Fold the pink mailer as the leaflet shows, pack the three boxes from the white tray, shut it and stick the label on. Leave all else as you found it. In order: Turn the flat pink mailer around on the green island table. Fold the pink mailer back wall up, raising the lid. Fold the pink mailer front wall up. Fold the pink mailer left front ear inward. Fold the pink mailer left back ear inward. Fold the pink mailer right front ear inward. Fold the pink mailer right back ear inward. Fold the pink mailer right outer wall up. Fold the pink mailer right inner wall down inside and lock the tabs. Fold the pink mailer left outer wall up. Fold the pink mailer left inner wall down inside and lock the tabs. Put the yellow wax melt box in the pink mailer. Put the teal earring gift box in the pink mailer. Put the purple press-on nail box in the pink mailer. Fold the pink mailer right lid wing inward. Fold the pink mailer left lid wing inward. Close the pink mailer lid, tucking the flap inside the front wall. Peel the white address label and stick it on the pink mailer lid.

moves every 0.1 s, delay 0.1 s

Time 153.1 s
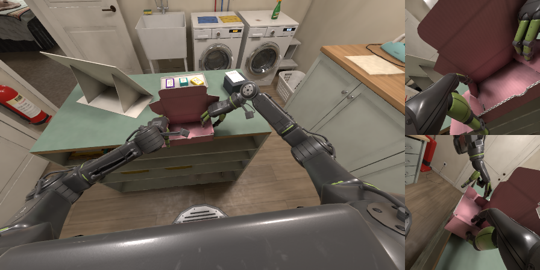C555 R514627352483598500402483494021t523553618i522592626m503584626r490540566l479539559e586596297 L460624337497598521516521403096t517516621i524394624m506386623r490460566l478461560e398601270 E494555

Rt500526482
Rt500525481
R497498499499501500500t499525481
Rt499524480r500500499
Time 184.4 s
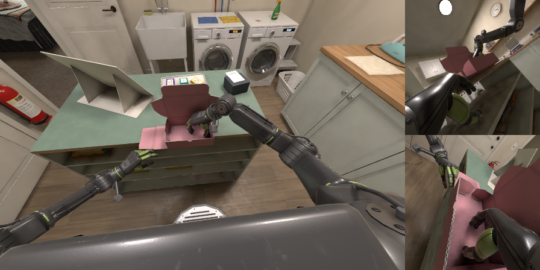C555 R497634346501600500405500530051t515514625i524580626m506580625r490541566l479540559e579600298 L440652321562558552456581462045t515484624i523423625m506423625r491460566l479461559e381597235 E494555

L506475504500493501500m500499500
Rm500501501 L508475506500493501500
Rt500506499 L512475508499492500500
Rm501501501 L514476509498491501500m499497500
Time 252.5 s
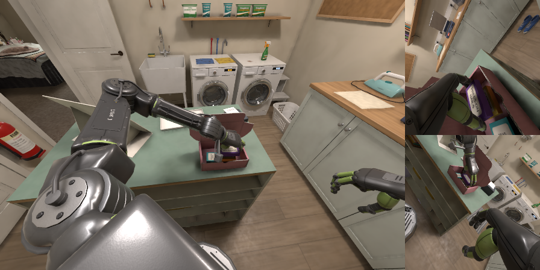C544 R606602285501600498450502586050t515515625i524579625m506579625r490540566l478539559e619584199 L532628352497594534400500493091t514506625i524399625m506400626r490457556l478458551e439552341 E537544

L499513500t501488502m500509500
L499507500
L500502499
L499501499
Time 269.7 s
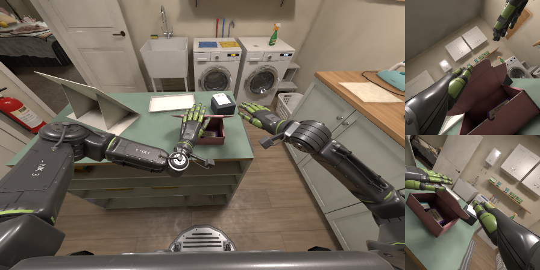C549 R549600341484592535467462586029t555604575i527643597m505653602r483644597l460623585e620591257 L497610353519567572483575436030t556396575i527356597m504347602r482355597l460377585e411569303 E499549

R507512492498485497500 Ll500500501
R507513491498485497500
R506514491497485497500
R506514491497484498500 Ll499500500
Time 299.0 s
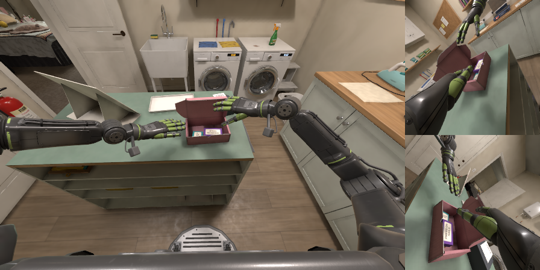C549 R533601360475589539415461535064t570542614i524616620m506625621r487567614l470574603e609590278 L462620342523596517423528443029t557397575i526359601m504345601r482355598l460377585e382542280 E499549

Rt462466503m500488502l508482464 Lm500501501
Rt487484496 Lt500500499
Rt493493498r500500495 Lt501500500
Rl501500498 Lt499500500m500501501
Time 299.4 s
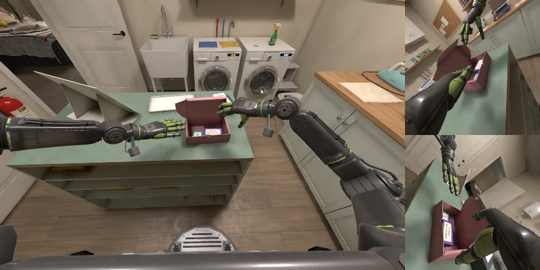C549 R533601360475589539415461535096t520489623i524606624m506606625r490540569l478538561e609590278 L462620342522596517423528443029t556396574i526359601m504346601r482355598l460377585e382542280 E499549

R498501500 L501503501500502501500t499500500
R494504502 L499507503500505501500t499500500
R489508505 L496514506500508500500
R484511507 L495520508500510500500
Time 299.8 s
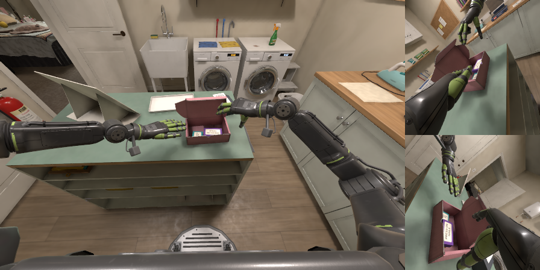C549 R530603361475589539415461535096t515488623i524606624m506606625r490540566l479539560e606591280 L461624344523596515419527448028t555396574i526359601m504347602r482355598l460377585e380553279 E499549

R480513509 L497522507500509500500
R480514509 L500520505501507499500
R481514508 L501518502501504500500
R482513508 L502516500
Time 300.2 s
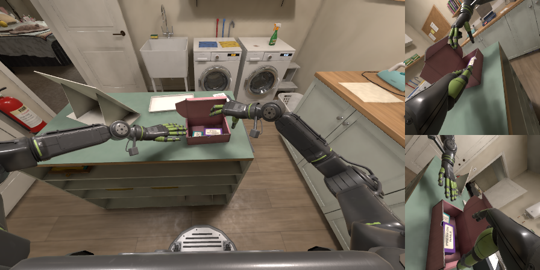C549 R523609365475589539415461535096t515488623i524606624m506606625r490540566l479539560e600595283 L461632346525596512414528457028t555396574i526359601m504347602r482355598l460377585e382565279 E499549

R486509506 L502513499
R491506504 L500513498
R496503502 L500513498i500499499
R499501501 L500512499i501501500
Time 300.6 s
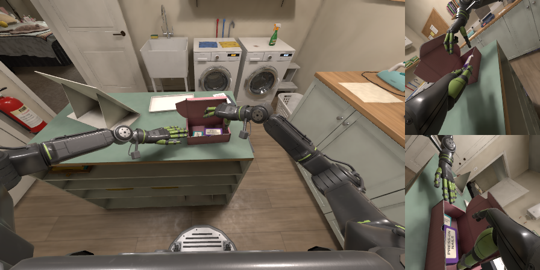C549 R518613368475589539415461535096t515488623i524606624m506606625r490540566l479539560e596596286 L462636347527595514415530458032t555396574i526355595m504343598r482355598l460377585e383570279 E499549

L501510499i501504503
Li501504503
Li500505504m500506507
Li500505505m500506508
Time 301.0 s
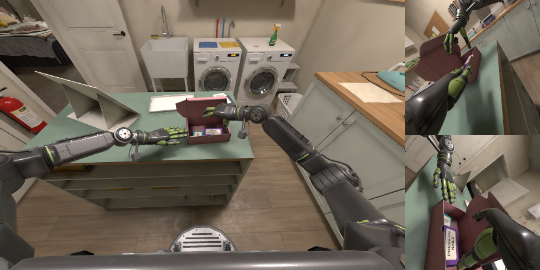C549 R517613368475589539415461535096t515488623i524606624m506606625r490540566l479539560e595597286 L462637348529595515415532458034t555396574i527354593m505342596r482355598l460377585e383571279 E499549

Li500505504m500507509
Li500506505
Li500507507m499511512
Li500506507m499512513
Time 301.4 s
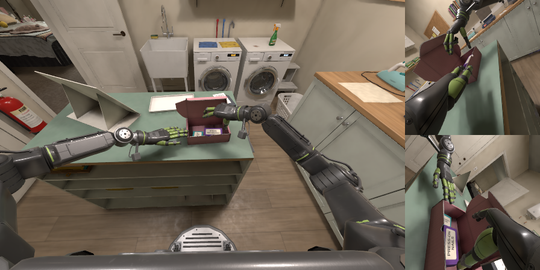C549 R517613368475589539415461535096t515488623i524606624m506606625r490540566l479539560e595597286 L462637348528595515415532458033t555396574i527354592m505342596r482355598l460377585e383571279 E499549

R502499500 Lm499512513
Li500506507m499511512
Li500506507
Lm499511512
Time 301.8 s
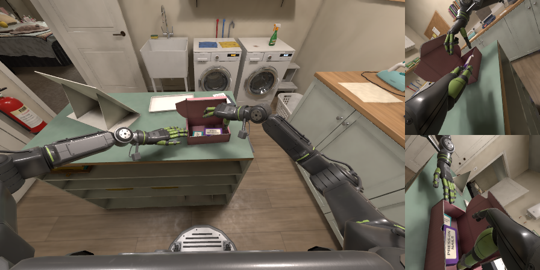C549 R518613369475589539415461535096t515488623i524606624m506606625r490540566l479539560e595596286 L462637348529595515415532458032t555396574i527355594m505344598r482355598l460377585e383571279 E499549

Li500506508
Lm499512513
Li499507508
Li499506507m499513513
Li499507507m499513514
Li500507508m499513514
R500500499 Lm499513514
R501503500 L499510497i500507508m499515515
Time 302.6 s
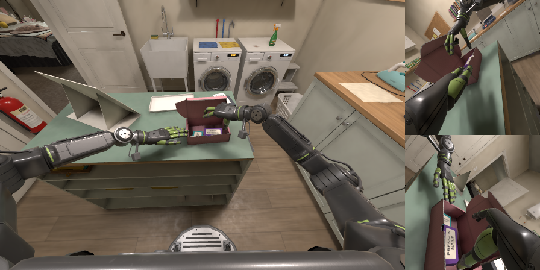C549 R518613369475589539415461535096t515488623i524606624m506606625r490540566l479539560e595596286 L462637348529594515415533458031t555396574i527356596m504345600r482355598l460377585e383571279 E499549

R503508501
R504513503500501500500 Li500507508m499515515
R505517503 Lm500516515
R504519502500501500500 Li500507508
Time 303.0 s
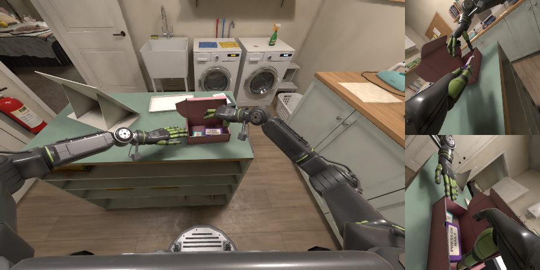C549 R519619370475589539415461535096t515488623i524606624m506606625r490540566l479539560e595598285 L462636348529594516416533458031t555396574i527356596m504345600r482355598l460377585e382571279 E499549

R502519501 Lm500516515
R501519500 Lm499516515
R500518499 Li500507507
R499516499 Lm499516515
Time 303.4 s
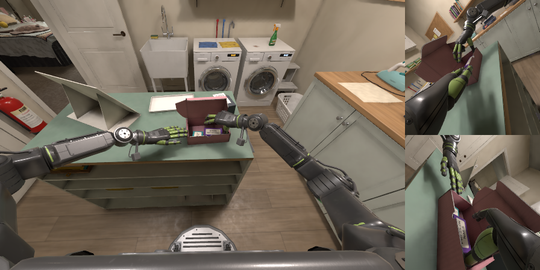C549 R519627370475589539415461536096t515488623i524606624m506606625r490540566l479539560e594601283 L462636348530594516416533458030t555396574i527357597m504346601r482355598l460377585e382571279 E499549

R498512500
R497506501 Lm500517515
R495503501
R494500502501500502500 Lm500517516
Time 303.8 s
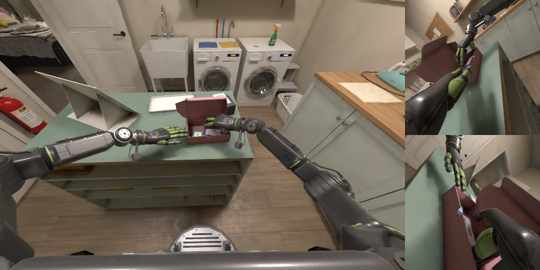C549 R518631371475589539415461536096t515488623i524606624m506606625r490540566l479539560e592602284 L462636348530594516416533458030t555396574i527357597m504346601r482355598l460377585e382571279 E499549

R494498503 Li500506506
R495498503501500502500
R495498504502499502500
R496498503501499502500
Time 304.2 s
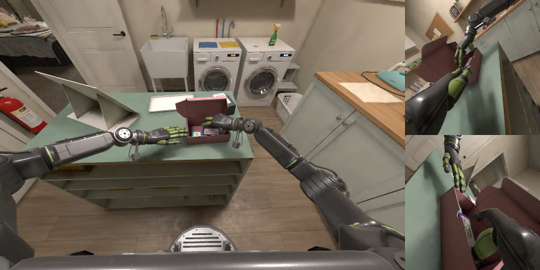C549 R515630372472587541416457534096t515487623i524606624m506606625r490540566l479539560e590603284 L462636348530594516416533458030t555396574i527357597m504346601r482355598l460377585e382571279 E499549

R497498502
R498499501501500501500 Lm499518516
Li499506506
R500500499500500500500t500501500
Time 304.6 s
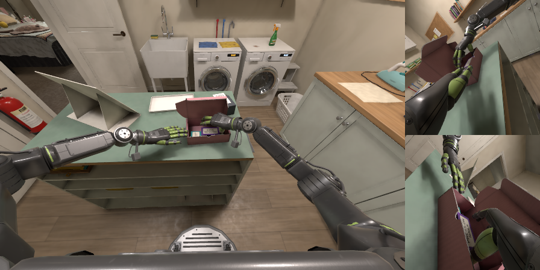C549 R514630373471586541417456534096t515487623i524606624m506606625r490540566l479539560e589604285 L462636348530594516416534458030t555396574i527357597m504346601r482355598l460377585e382571279 E499549

hold
hold
Lm500518516
Li500505505
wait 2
R502498498t501501500 Li500505506
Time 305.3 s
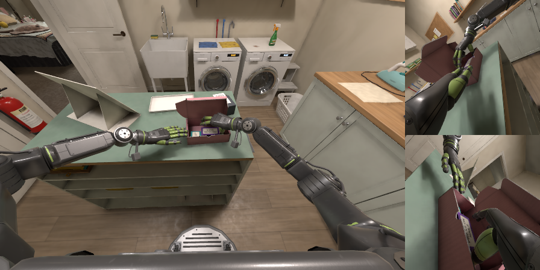C549 R514630373471587541417456534096t515488623i524606624m506606625r490540566l479539560e589604285 L462636348530594516416534458030t555396574i527357597m504346602r482355598l460377585e382571279 E499549

R503497497
R505493496500501500500 Li500505505
R506488495499501499500t500499500 L498511497i500505505
R505480495499501498500 L498508497
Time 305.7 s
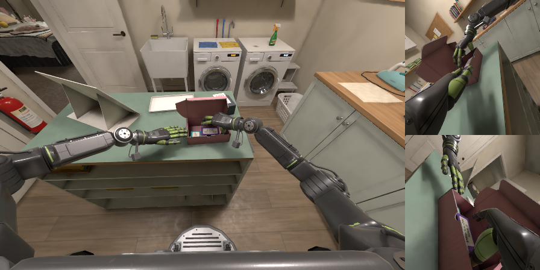C549 R516627371472587541417457535096t516488623i524606624m506606625r490540566l479539560e591603284 L462636348530594516416534458030t555396574i527357597m504347602r482355598l460377585e382571279 E499549

R504474495499501498500 L498504497
R505471494499501499500 L499498497496500505500e502482509
R508469493498502499500 L499492497495499504500i500503503
R515468490497505501500 L498488497494498501500
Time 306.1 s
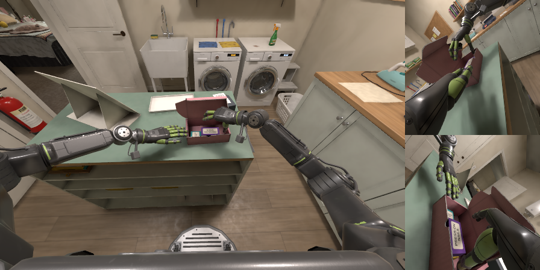C549 R519614368475589539417460539096t515487623i524606624m506606625r490540566l479539560e595598284 L462633347528595513416531456024t555396574i527361602m504355610r482355598l460377585e382567279 E499549

R522466487497507503500 L498486497492496498500i500497497m501514511
R526467484497508504500 L500486497490494495500i500496495
R527468485496508504500 L501486498489493492500i500496496m500493495
R522475488497506504500 L501488497488492490500m500486489
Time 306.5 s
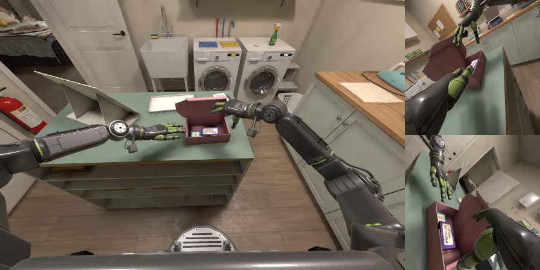C549 R528602362475589538424458549096t515487623i524606624m506606625r490540566l479539560e605593280 L462628346535594503422531446020t555396574i527358598m505364618r482355598l460377585e381565278 E499549

R515484492498504503500 L500489497488492490500i500499499m500486488
R507493496499502501500 L500490498489492490500m500491491
L500490498489492489500m500494493
L500490497489492489500
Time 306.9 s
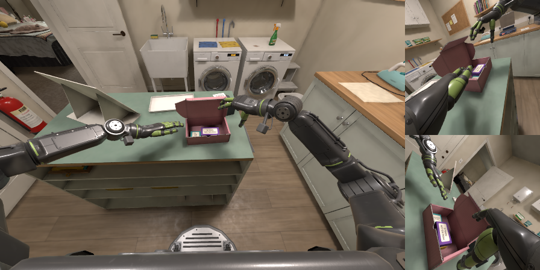C549 R532598360474589538427457553096t515487623i524606624m506606625r490540566l479539560e608592277 L463623345550586492434532432029t555396574i527357597m505349604r482355598l460377585e380566276 E499549

L500489497489491490500
L500489496488491490500
L501489496488492489500e498509493
L501490496489492489500e498512492
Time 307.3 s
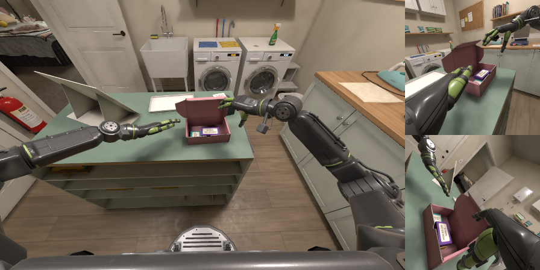C549 R532598360474589538427457552096t515487623i524606624m506606625r490540566l479539560e608592277 L463619343564575485449527419030t555396574i527357597m505347602r482355598l460377585e378568273 E499549

R500499499 L500491497489492490500e498510492
L501490497489492490500e497508491
L501490496489492489500e498507493
L501490496489492489500e498508492
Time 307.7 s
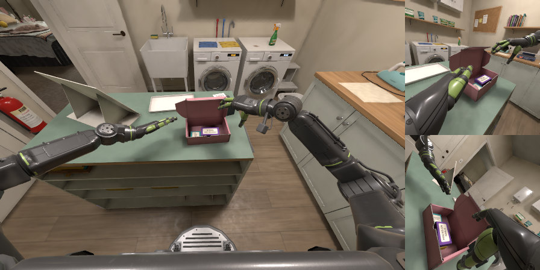C549 R532598360474589538427457553096t515487623i524606624m506606625r490540566l479539560e608592278 L464614342577561482463519409030t555396574i527357597m505347602r482355598l460377585e377571269 E499549

L501490496489492490500e498507492
L501490496488492490500e498506492
L501490496488492489500e498507491
L501490496489492489500e498506491
